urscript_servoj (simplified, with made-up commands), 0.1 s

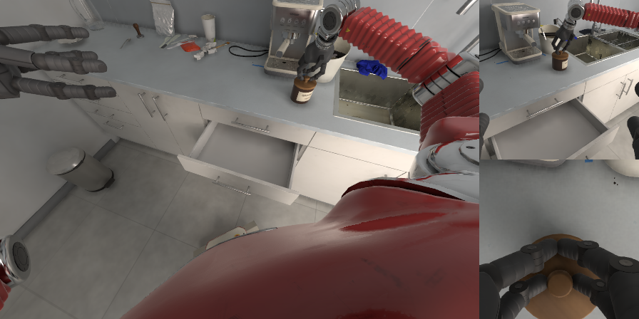R joints 64 70 -54 85 -115 81 -47, 569 -573 1003, 32 -19 -93, -51 -86 0, 0, tips 18 -8 146, 18 5 146, -18 18 147, -18 -18 147. L joints 46 27 -8 122 -85 81 -104, 447 71 1245, 18 -95 -27, -98 -19 2, 126, tips 18 74 147, 18 -74 147, -18 -74 147, -18 74 147. Torso joints 471. Camera 88 -30 1381, 48 -23 -84, -43 -90 0
right: servoj([1.1113, 1.2139, -0.9442, 1.4873, -2.0129, 1.4212, -0.8258])
right: rq_move(255)
right: set_thumb([0.018, -0.008, 0.146])
right: set_index([0.018, 0.005, 0.146])
right: set_middle([-0.018, 0.018, 0.147])
right: set_ring([-0.018, -0.018, 0.147])
left: servoj([0.7997, 0.4758, -0.1477, 2.1293, -1.4881, 1.4154, -1.8091])
left: rq_move(0)
left: set_thumb([0.018, 0.074, 0.147])
left: set_index([0.018, -0.074, 0.147])
left: set_middle([-0.018, -0.074, 0.147])
left: set_ring([-0.018, 0.074, 0.147])
set_torso([0.471])

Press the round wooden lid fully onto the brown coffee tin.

right: servoj([1.1126, 1.2162, -0.9427, 1.4918, -2.0121, 1.4235, -0.8239])
right: set_thumb([0.018, -0.005, 0.145])
right: set_index([0.018, 0.002, 0.144])
right: set_middle([-0.018, 0.013, 0.145])
right: set_ring([-0.018, -0.013, 0.145])
left: servoj([0.7984, 0.4760, -0.1472, 2.1299, -1.4881, 1.4151, -1.8096])
